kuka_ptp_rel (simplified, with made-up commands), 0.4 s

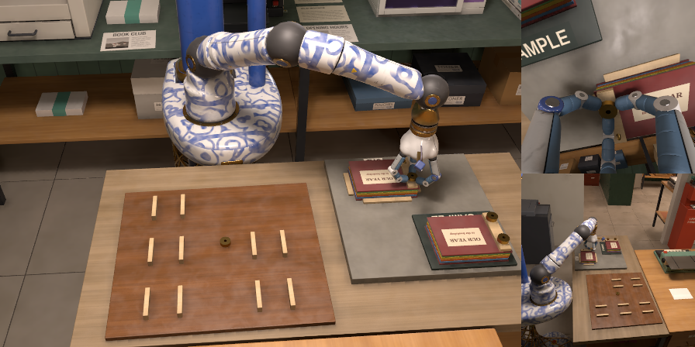R joints -28 58 47 66 -41 71 -146, 431 458 62, 1 0 -100, -78 -62 -1, 22, tips 0 -19 133, 17 10 133, -16 10 133. Torso joints 572. Base. Camera 1400 -69 995, -74 12 -66, 16 99 0

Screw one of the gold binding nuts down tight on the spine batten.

PTP_REL {A1 -3.27, A2 -2.36, A3 -7.51, A4 0.01, A5 6.66, A6 -2.35, A7 47.58}
GRIP(3.4)
SET_thumb({thumb_x 0.0, thumb_y 8.3, thumb_z -6.9})
SET_index({index_x -11.2, index_y -6.6, index_z -9.3})
SET_middle({middle_x 10.9, middle_y -7.0, middle_z -8.9})
SET_torso({t1 0.9})
